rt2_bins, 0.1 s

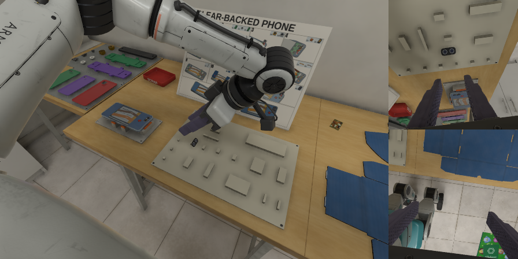R 279 -304 1199, 0 0 -100, 0 -100 0, 128. L 458 222 929, -1 64 -77, -100 -2 0, 42. Base. Head 28 46. Camera 141 38 1287, 61 33 -72, 47 -88 0

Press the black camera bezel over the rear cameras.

0 128 128 128 128 128 128 0 129 120 119 140 128 128 171 128 128 128 128 128
